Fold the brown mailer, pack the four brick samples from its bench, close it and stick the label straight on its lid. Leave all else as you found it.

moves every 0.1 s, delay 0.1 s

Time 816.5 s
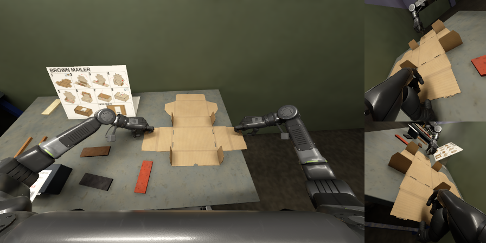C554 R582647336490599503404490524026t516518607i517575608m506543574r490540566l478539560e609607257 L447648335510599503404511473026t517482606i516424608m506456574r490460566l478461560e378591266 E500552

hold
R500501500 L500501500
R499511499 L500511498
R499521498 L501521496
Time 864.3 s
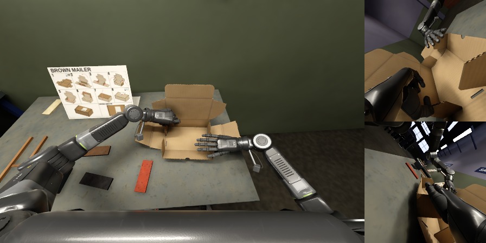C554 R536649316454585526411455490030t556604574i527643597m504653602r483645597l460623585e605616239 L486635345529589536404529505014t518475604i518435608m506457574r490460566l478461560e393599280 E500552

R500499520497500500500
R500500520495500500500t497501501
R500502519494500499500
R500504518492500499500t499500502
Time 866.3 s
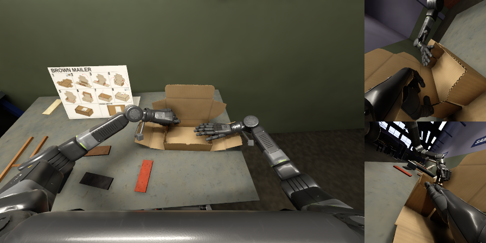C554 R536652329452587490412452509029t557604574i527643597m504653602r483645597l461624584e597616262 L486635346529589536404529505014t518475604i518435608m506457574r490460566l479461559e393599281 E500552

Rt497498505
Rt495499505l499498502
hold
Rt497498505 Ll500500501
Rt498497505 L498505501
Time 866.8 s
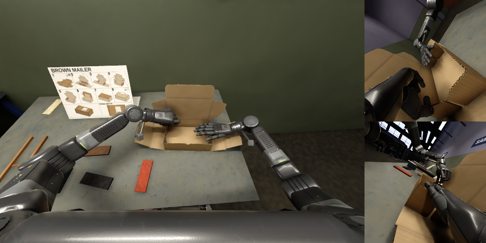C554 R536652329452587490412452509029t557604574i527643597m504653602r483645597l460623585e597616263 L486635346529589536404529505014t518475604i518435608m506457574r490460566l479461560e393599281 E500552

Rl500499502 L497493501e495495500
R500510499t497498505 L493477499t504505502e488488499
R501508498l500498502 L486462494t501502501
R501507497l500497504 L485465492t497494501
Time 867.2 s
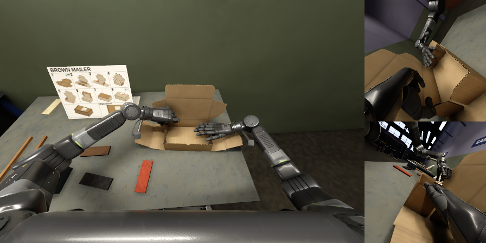C554 R537652328452587490412453508031t557602576i527643597m504653602r483645597l460623585e598615261 L483628344530589535405530505019t521480606i518435608m506457574r490460566l479461560e389595279 E500552

Rt495500503l500495505 L491479495t496492501l500500499
Rl500499500 Lt497493500
Rt496500501
Rt496501501
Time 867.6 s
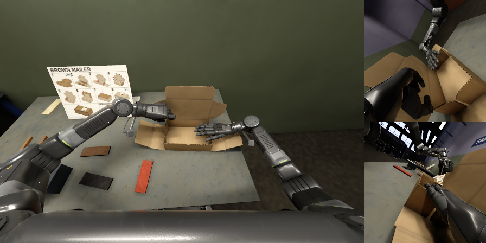C554 R537652328452587490412453509030t555603576i527643597m504653602r483645597l460621587e598615261 L481623342530589534405531505011t518472606i518435608m506457574r490460566l479461559e387592278 E500552

Rl500501499
Rt497501501
Rt497500501 L500501501
Rt498500501
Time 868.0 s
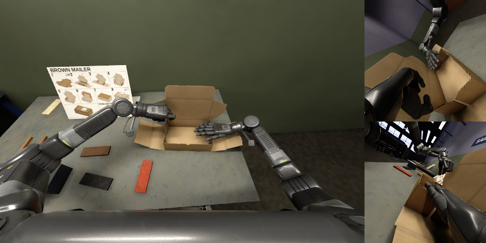C554 R537652328452587489412453509029t555604575i527643597m504653602r483645597l460623585e598615261 L481623342530589534405531505010t517471606i518435608m506457574r490460566l479461559e387592278 E500552

hold
Rt499499502l500499501
hold
Rl500499502
Rl500499502
Rl500499501 Lt500502505i499495506m500500504r500500501
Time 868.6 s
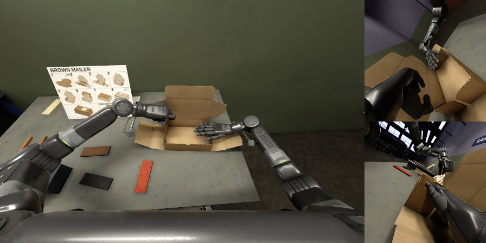C554 R537652328452587490412453509029t554604575i527643597m504653602r483645597l460623585e598615261 L481623342530589534405531505010t517471606i518435608m506457574r490460566l479461559e387593278 E500552

Lt500513514i498483515m499498519r500502512l500501504
Rt499500501l499499501 Lt501527518i499470516m498478542r498492537l501500525
Lt499533512i502468508m498445544r497461553l497477546
Rt499500501 Lt498528503i504481502m499447529r495435540l492442539
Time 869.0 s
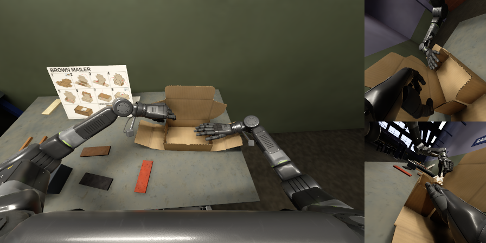C554 R537652328452587490412453509029t554604574i527643597m504653602r483645597l460623585e598615261 L481623342530589534405531505048t518491623i516410625m505447608r490459594l480463576e387593278 E500552

Rt500499501 Lt497515498i504490499m500464508r499450518l492438516
Li503496499m500483500r501474500l497462498
Lr501488498l500485494
Rt499499502 Lt500501500l500494497
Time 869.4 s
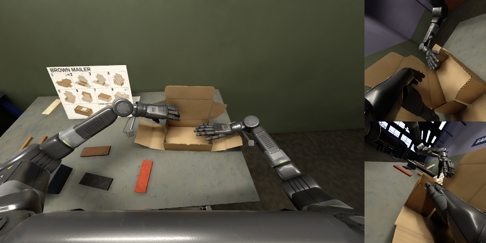C554 R537652328452587490412453509029t554604574i527643597m504653602r483645597l460623585e598615261 L481623342530589534405531505096t515511623i521396625m504397626r487400623l472400605e387593278 E500552

Rt498500502 L499500500t500494502i500501501m500501500r500499499l500499500
Rt499500502 L486499498497501499500t500488501i500506500m500508500r500509499l500506503
L469498495494502497500t500485501i500511500m500512500r500511500l500508504
Rt500499502 L455497493492503496500t500489500i500512500m500512500r500512500l500507503
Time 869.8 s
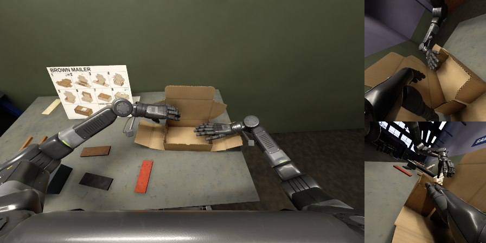C554 R536652328452587490412453509029t555604574i527643597m504653602r483645597l460623585e598615261 L478623342531589532405531505087t515503625i521402626m504400625r487401621l472401605e384591276 E500552

Rt501498501 L451497492492503495500t500490500i500511500m500512500r500512500l501506503
L452497492491503495500t500495500i500505500m500511500r500511500l501508503
Rt500499502l500499502 L453497492491503495500t500496500i500504500m500505500r500505500l500509502
Rt502499502 L454496492491504495500t500499500i500501500m500500499r500503500
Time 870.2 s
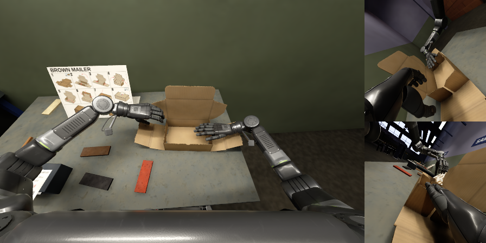C554 R537652328452587490412453509029t555604574i527643597m504653602r483645597l460623585e598615261 L460622338538590521408538505063t515492625i521414625m504415625r487415622l473410609e377588267 E500552

R501507498 L454496492491504495500t500488499i500507500m500502499e488488487
Rt499499502l500496504 L453497492491503495500t500498500i500503500m500503500
L453498493491503496500t500492499i500505499m500504500
L454501493492503496500t500504500i500499500m500501501
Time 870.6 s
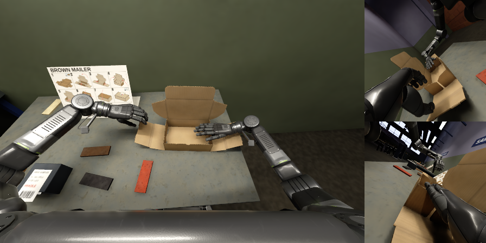C554 R537652328452587490412453508030t556604575i527643597m504653602r483645597l460622587e598615261 L442620334545589509411545504053t515486624i521418625m504417625r487417622l472415609e373584262 E500552

Rt499499501l499500500 L455504493492503496500
Rl499501499 L460515495494502497500
Rt499500501l499501499 L466525497495502499500
Rl500500499 L480524499
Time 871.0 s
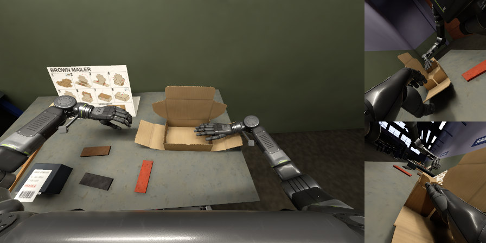C554 R537652328452587490412453509029t554604574i527643597m504653602r483645597l460622586e598615261 L425624331550586500414550503056t515489624i521418625m504417626r487417622l472415609e373585261 E500552

L492512500
Rt500499501
Rl499500500 L502500500500500500500
Rl499501499
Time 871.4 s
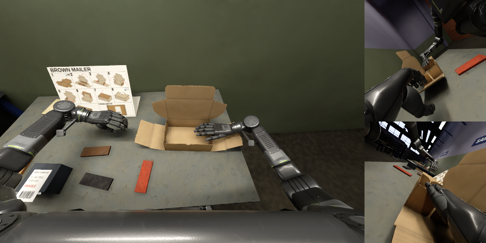C554 R537652328452587490412453509029t555604574i527643597m504653602r483645597l460623584e598615261 L421628331550587498413550503056t515489624i521418625m504417626r487417622l472415609e374586262 E500552

Rt499499502
Rt500499502
Rl500498503 L502513501
Rl500497504 L504532501e508511505
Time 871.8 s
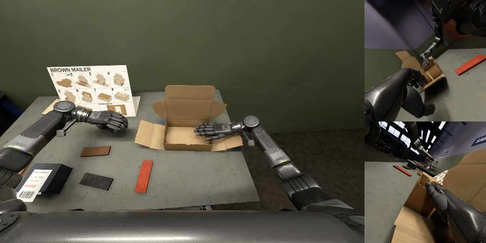C554 R537652328452587489412453509029t554604574i527643597m504653602r483645597l460624583e598615261 L421629331550586498414550503056t515489624i521418625m504417626r487417622l472415609e374586262 E500552

Rt499499502l500499502 L505545501e512516507
Rl500498503 L505544501
Rt498499502 L510531500500500501500
Rl500498502 L519515499500500502500
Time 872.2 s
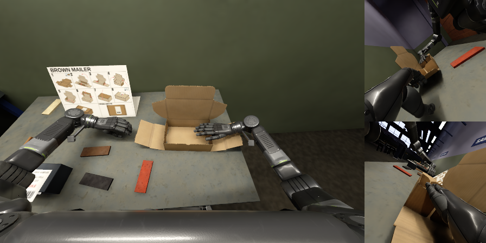C554 R537652328452587490412453509029t553604574i527643597m504653602r483645597l460624584e598615261 L423644331551586498414551503056t515489624i521418625m504417626r487417622l472415609e379593265 E500552

Rl500498502 L525495500
Rl500499501 L526481500500500500500
Rt499500502 L526473500
L529469499
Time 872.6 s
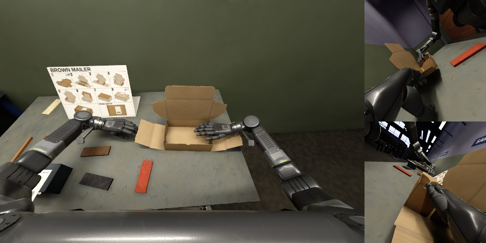C554 R537652328452587490412453509029t552604575i527643597m504653602r483645597l460623585e598615261 L431642331550587498413550503056t515489624i521418625m504417626r487417622l472415609e378592263 E500552

Rt498500502l500499502 L533470499
L536472500e497494502
Rt498500501l500499502 L539477500500500499500e501497505
Rl500496504 L541482500500500498500m500499499e504501507
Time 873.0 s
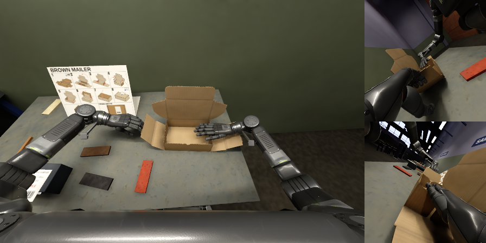C554 R537652328452587490412453508029t552605575i527643597m504653602r483645597l460624585e598615261 L444631330550587498413550503056t515489624i521418625m504418626r487417622l472415609e377590264 E500552

Rt499500500l500495505 L543488499500500496500
Rt499500500l499498501 L545493499500500493500
Rt498500500 L543498500500500490500
Rt499500500l499501497 L539504500500500487500
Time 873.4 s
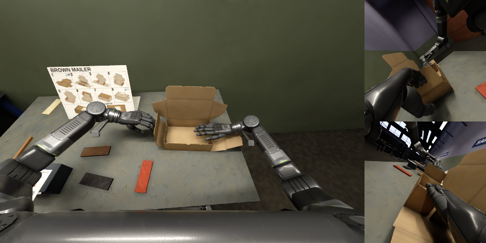C554 R537652329453588491412453508029t552605575i527643597m504653602r483645597l461620589e598615261 L458627330554584498416554503056t515489624i521418625m504417625r487417622l472415609e380593267 E500552

Rl499501497 L534509500499500487500m500499501
Rl499501497 L531512500499499490500m500500501
Rl499501497 L528511500500499497500i501498500e513511505
Rl499501497 L524510500501500505500
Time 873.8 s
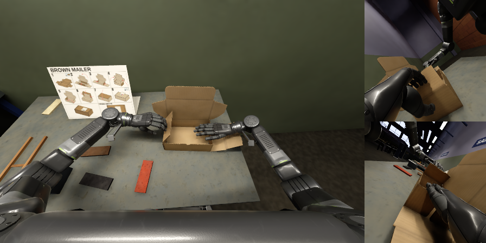C554 R537652328453588491412453508028t551605574i527643597m504653602r483645597l460622587e598615261 L473630330567574498426567502056t515489624i521418625m504417625r487417622l472415609e389603268 E500552

Rl499500497 L516506500501500508500
Rl499501497 L509503500
Rl499499498 Li499501500
Rl499502496
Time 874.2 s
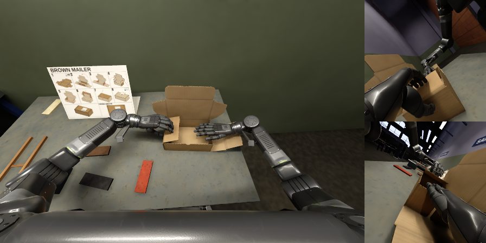C554 R537652328453588490412453509028t551605573i527643597m504653602r483645597l460623584e598615261 L478632329562578499422562503057t515489624i522416625m504418625r487417622l472415609e389602270 E500552

Rl500500499 Lm500498500
Lt500499500m500499500
R500507498498500500500l501499502 L502503505500501505500t500495500i500505500m500505500r500505500l500505500
R500509497497500500500t500499502l501499502 L505505511500501513500m500505500
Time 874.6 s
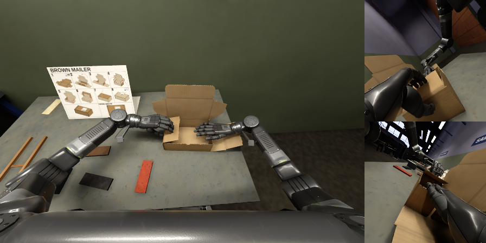C554 R537652328452587489412453509028t551605573i527643597m504653602r483645597l459624581e598615261 L478632329562579499421562503056t515489624i521418625m504417625r487417622l472415609e389602270 E500552

R501509497497500499500l500499503 L506508513500501519500t500495500i500505500r500505500l500505500
Rt499499503 L505509508500500521500t500496500i500505500m500505500r500505500l500505500
R501509498l500498504 L503512503500500521500t500496500i500505500m500505500r500505500l500505500
R500510498497500499500 L502513501501500522500t500496500i501500500m500499500r500505500l500505500
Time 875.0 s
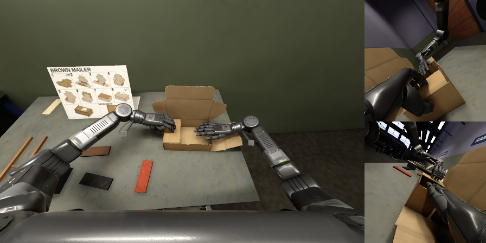C554 R537652328452587488412453510028t551605574i527643597m504653602r483645597l460625582e598615261 L480636333542591498409542504045t515483624i521423626m504421625r487424622l472423609e390596279 E500552

Rt500498502 L502515501501500521500t500496500i500499500r500505500l500505500
Rl499498502 L501515501501500520500t500496500r500505500l500505500e505487517
R501510498t499499503l499498503 L501516501500499518500t500496500r501500500l501505500e507489516
R501510498t501499503 L500516502501499517500t500496500r500499500l501505500
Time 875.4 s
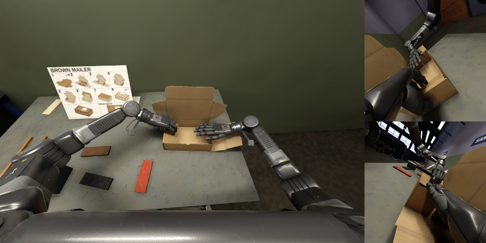C554 R536652328452587488412453510028t551605574i527643597m504653602r483645597l461624583e598615261 L479641333516599500401516504042t515478624i521423626m504420625r487429622l472429609e393592286 E500552

Rt500499503l498498503 L499516501500500513500t500496500l500505500
Rl498496504 L498515501500500508500t500496500l500505500
Rt498499502l498497504 L497512501500500504500t500496500l500500499
Rl499497504 L496511501t500496500l500499500
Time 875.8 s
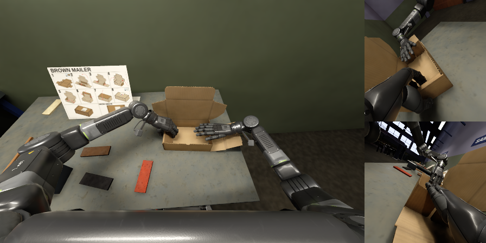C554 R536652328452587489412453509028t553605575i527643597m504653602r483645597l460624584e598615261 L478647333501600500400501504037t515473624i521423626m504420625r487427622l472434609e395591288 E500552

Rt499499502l500496504 L496509501t500496500
Rt499499501 L496507501t500496500
Rt498500501 L497504501
Lt499497500
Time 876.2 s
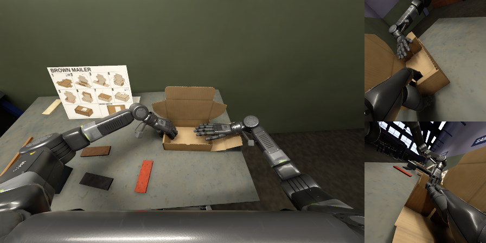C554 R536652328452587489412453509028t552605575i527643597m504653602r483645597l460622586e598615261 L477650333500600501400500504032t516468624i521423626m504420625r487427622l472432609e395592287 E500552

Rt498500502 L500501501t499497500
Rt497500502 Lt500497500
Rt498500502 Lt500497500
Rt499499501 Lt500497500
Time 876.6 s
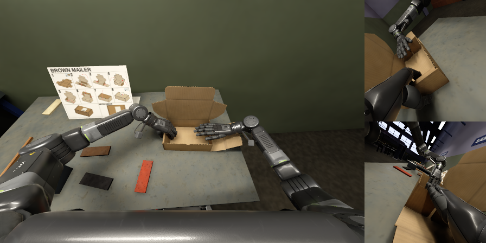C554 R536652328452587489412453509028t551605575i527643597m504653602r483645597l460622586e598615261 L476650333500600501400500504029t515465624i521423626m504420625r487427622l472431609e395592287 E500552

Rt500499501l499499502 Lt500500499i500501500l500498500
Lt502484493i500510498m500505499r500502500l500493500
Lt504468484i500519496m500510498r501504499
Rt500499502l499498503 Lt506460477i500523494m500512498r501505499
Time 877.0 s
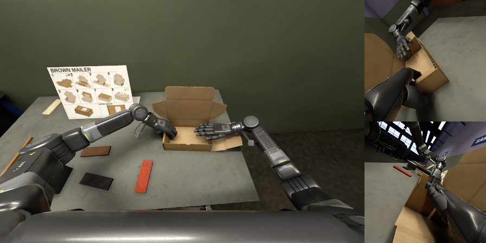C554 R536652328452587489412453509028t552605574i527643597m504653602r483645597l460624584e598615261 L476651333500600501400500504022t515462623i521427625m504422624r487427622l472427609e395592287 E500552

Rt499499502l500497503 Lt505464478i499518495m500508498r501500500l500501500
Rl500496504 Lt504467480i499515496m500506499r500504499
Rl500494506 Lt504468480i499515495m500504499r500505499
Rl499498501 Lt505467480i500516495m500504500l500502500
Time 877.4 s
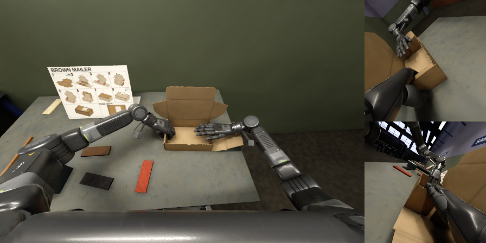C554 R537652329452587490412453509029t551604575i527643597m504653602r483645597l461621587e598615261 L475651333500600500400500503004t516454621i521435623m504433622r488432621l472426609e395592287 E500552

Rt499500500 Li500517494m500504499r500503500l500502500
Rl499501498 Lt505467479l500502500
Rl499500498 L505499501r500503500l500503500
Rl499500498 L504499500
Rt501500500l499500498 Lt504467479l500503500
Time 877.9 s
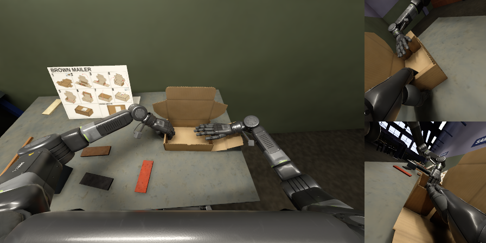C554 R537652329452587490412453509029t551605575i527643597m504653602r483645597l460622587e598615261 L475651333500600500400500504004t517453622i522435624m504434623r488434621l472430609e395592287 E500552

Rl499500498
Rl499500497
Rt499500500l499500497 Lr500502499l500499500
Rt499500500
Rl499499499
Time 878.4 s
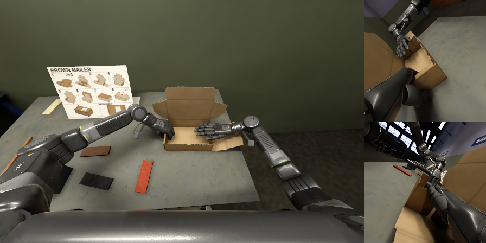C554 R537653328452587488412453510027t551606573i527643597m504653602r483645597l460623583e598615261 L475651333500600500400500504004t517453622i522435624m504434623r488434621l472431609e394592286 E500552

Rt500499502l499500499 Lt503468479r500504499
Rt500499503l499500500 L505499500503500498500t502474485i499513496m500502499
Rl499500501 L504500499510500495500t500481490i499509498m500500499r500502500
Rt499498504 L504501497517500492500t499487494i499505499m500498500r500501500
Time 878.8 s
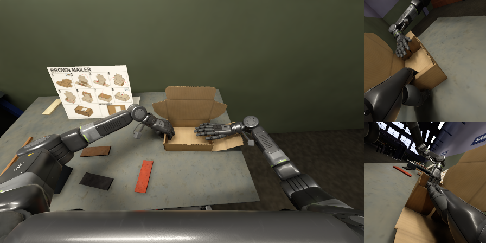C554 R537653328452587487412453510027t552606572i527643597m504653602r483645597l460624581e598615261 L475651333501600503400501503004t516453622i522435624m504434623r488434621l472431609e393592285 E500552

Rt499498504l499499503 L502503496520501491500t499490496i499503500
Rt497499504 L502504496520502491500t499492497i499502500m500497502r500500499
L502506497519502492500t500493498i500500501m500497502
Rt498499503l500498503 L502509497519502494500t500494498i500499501
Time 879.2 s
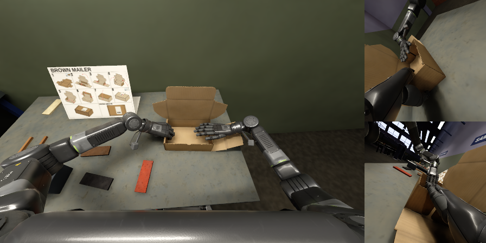C554 R537653328452587488412453510028t551605574i527643597m504653602r483645597l459625582e598615262 L476651332513595527401511506007t515455623i520435624m504431624r488434621l472431609e386594276 E500552

Rt500498503 L502512497518502497500m500498500r500499501
Rl500498503 L501515495518502499500t500491496i500501499
Rl500498503 L500518494517502500500t498491496
Rl500498503 L499521493516502501500
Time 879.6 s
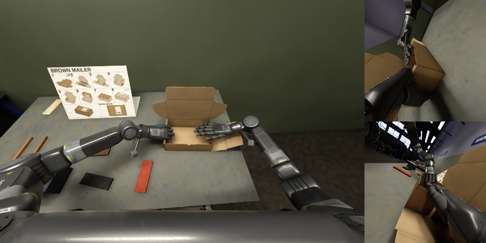C554 R537653328452587488412453510028t552605575i527643597m504653602r483645597l460624583e598615262 L476650333518587546402515509013t519460624i521435624m504429624r488433621l472431609e383596271 E500552

Rl500497504 L498522494515502501500t497489496i500499500
Rt499499502l500497504 L498524494514502502500t497489496
Rl500496505 L497524494513502502500m500499500
hold
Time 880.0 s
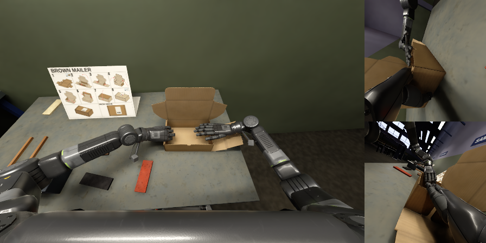C554 R537652329452587488412453509028t552605575i527643597m504653602r483645597l460624584e597616262 L476649334518583553402515509015t520462625i521435624m504428624r488433621l472431609e383597269 E500552

Rt498499502 L497526495
Rt498500502
Rt497500501
R500501502500500500500 L500501502500500500500t496488496
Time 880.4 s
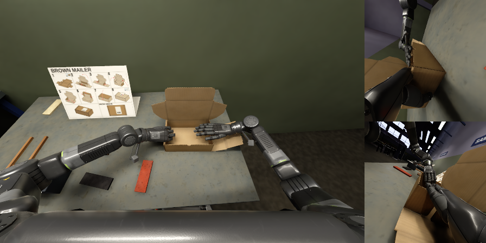C554 R536652329452587489412453509028t552605575i527643597m504653602r483645597l461622586e597616262 L476649333518583553402515509016t520462625i521435624m504428624r488433621l472431609e383597269 E500552

Rt499499501
Rt498500501
L501501500t499491497
hold
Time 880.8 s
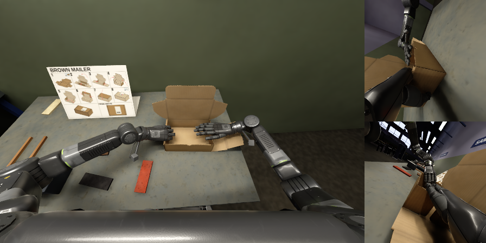C554 R537652328452587490413452508029t551604575i527643597m504653602r483645597l460621588e598615260 L476648332517585550401515508014t518460624i521433624m504428624r488433621l472431609e383596268 E500552

Rt498501500 L501501499t498489496i500503499m500501500
L501501497501501501500t500477490i500510498m500504500r500502500
Rl500499500 L502501494498501502500t502463479i500517495m500508498r500504499l500501500
Rt501500499l500500499 L503501493498501502500t504460475i499519493m500509497r500503499
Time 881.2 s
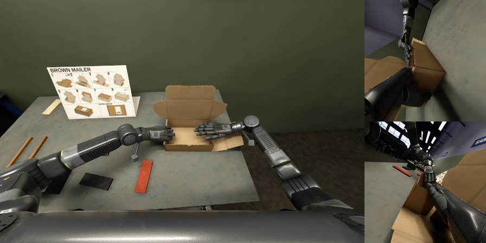C554 R537652328452587490413452509028t549605575i527643597m504653602r483645597l460621588e598615261 L476649332516585550401514508011t518458624i521434624m504430624r488434621l472431609e383596268 E500552

Rt502499499l500502498 Lt504460475i499519493m500507498r500505499l500503499
hold
Rt502500500 Li500518493r500504499
Rt502500500 Lr500502499
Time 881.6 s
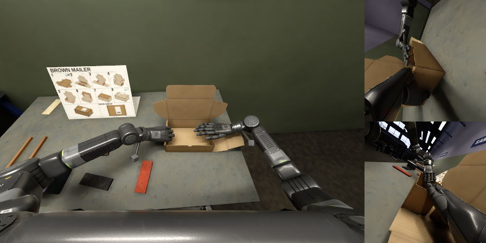C554 R537652328452587490413452509028t550605574i527643597m504653602r483645597l460623585e598615261 L476649331514586549401512507004t517455623i520437624m504436623r487436621l473433609e384597268 E500552

hold
Rt502499500 Lr501503499
Rt503499500 Lr501504499
Lt506462475
Lt505463476
R500504498t502499500 L502502497502502499500t504468481i500514495m500501499r500503499
